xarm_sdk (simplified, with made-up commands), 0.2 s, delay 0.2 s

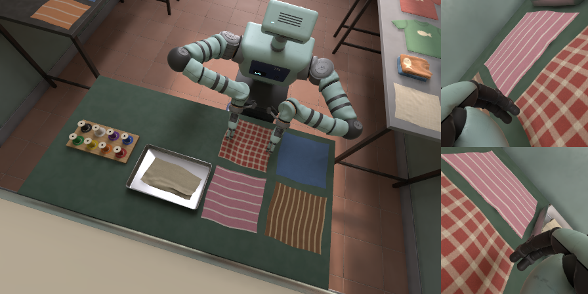R 468 -94 845, 4 0 -100, 100 -4 4, 58, tips 13 4 105, 18 75 105, 3 74 105. L 479 100 845, 4 0 -100, -100 6 -4, 57, tips 12 -4 105, 18 -74 105, 3 -74 105. Base. Camera 985 -82 1754, -42 -4 -91, -26 96 8
right.set_servo_cartesian([468.3, -93.6, 845.1, 177.6, 0.0, 87.4])
right.set_gripper_position(610)
right.move_thumb(12.5, 3.9, 104.6)
right.move_index(17.9, 74.5, 105.2)
right.move_middle(3.2, 74.2, 105.4)
left.set_servo_cartesian([479.2, 100.4, 845.2, -177.9, 0.1, -93.2])
left.set_gripper_position(603)
left.move_thumb(12.5, -4.5, 104.7)
left.move_index(18.1, -74.2, 105.5)
left.move_middle(3.2, -74.3, 105.4)
base.move(0.0, 0.0, 0.0)

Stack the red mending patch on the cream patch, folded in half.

right.set_servo_cartesian([468.0, -96.7, 809.4, 177.6, 0.0, 86.5])
right.move_thumb(12.6, 4.1, 104.6)
right.move_index(17.8, 73.9, 105.2)
right.move_middle(3.3, 74.0, 105.4)
left.set_servo_cartesian([480.0, 97.7, 809.1, -177.9, 0.1, -93.2])
left.move_index(18.1, -74.4, 105.5)
left.move_middle(3.3, -74.5, 105.4)
base.move(0.0, -0.1, 0.0)
